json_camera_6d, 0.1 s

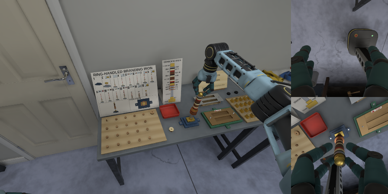R 297 -33 708, 0 71 70, 97 16 -16, 26, tips 19 -21 131, 19 21 131, -19 18 133, -19 -19 133. L -403 337 389, 0 71 71, 98 -15 15, 112, tips 19 66 131, 19 -66 131, -19 -66 131, -19 66 131. Base. Head -12 45. Camera 1522, 0 -71 -71
{"right": {"position": [0.297, -0.033, 0.708], "rotation": [0.230, -0.683, 0.694, 0.973, 0.161, -0.164], "gripper": 0.026, "thumb": [0.019, -0.021, 0.131], "index": [0.019, 0.021, 0.131], "middle": [-0.019, 0.018, 0.133], "ring": [-0.019, -0.019, 0.133]}, "left": {"position": [-0.403, 0.337, 0.389], "rotation": [-0.206, -0.691, 0.693, 0.978, -0.147, 0.145], "gripper": 0.112, "thumb": [0.019, 0.066, 0.131], "index": [0.019, -0.066, 0.131], "middle": [-0.019, -0.066, 0.131], "ring": [-0.019, 0.066, 0.131]}, "base": [0.000, 0.000, 0.000], "head": [-0.208, 0.784]}

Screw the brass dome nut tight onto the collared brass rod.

{"right": {"position": [0.305, -0.030, 0.706], "rotation": [0.662, -0.532, 0.527, 0.749, 0.464, -0.473], "gripper": 0.026, "thumb": [0.019, -0.021, 0.131], "index": [0.019, 0.021, 0.131], "middle": [-0.019, 0.008, 0.130], "ring": [-0.019, -0.009, 0.131]}, "left": {"position": [-0.403, 0.337, 0.389], "rotation": [-0.206, -0.692, 0.692, 0.978, -0.146, 0.145], "gripper": 0.112, "thumb": [0.019, 0.066, 0.131], "index": [0.019, -0.066, 0.131], "middle": [-0.019, -0.066, 0.131], "ring": [-0.019, 0.066, 0.131]}, "base": [0.000, 0.000, 0.000], "head": [-0.207, 0.784]}
